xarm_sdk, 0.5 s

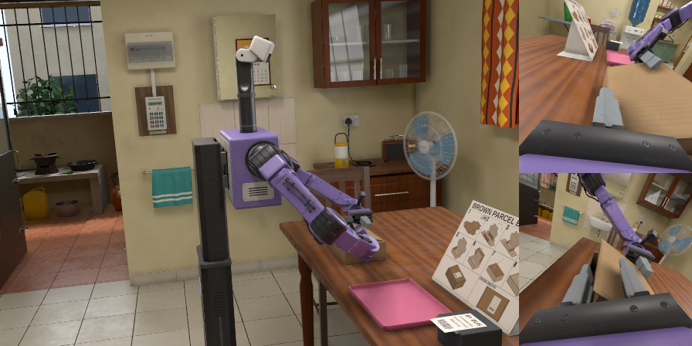R 399 -11 868, 0 100 1, 86 -1 51, 46. L 536 102 844, -1 -99 -14, -100 1 0, 0. Base. Camera -240 -1903 1476, 16 97 -18, 98 -18 -6
right.set_servo_cartesian([399.3, -11.4, 868.3, 88.9, -59.3, -179.1])
right.set_gripper_position(415)
left.set_servo_cartesian([536.4, 101.9, 844.3, -179.8, -81.9, -90.9])
left.set_gripper_position(0)
base.move(0.0, 0.0, 0.0)

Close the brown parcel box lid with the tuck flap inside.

right.set_servo_cartesian([396.9, -12.0, 859.4, 106.4, -78.8, -197.1])
right.set_gripper_position(451)
left.set_servo_cartesian([535.5, 102.0, 834.9, -180.6, -81.0, -90.4])
base.move(-0.1, 0.0, 0.0)
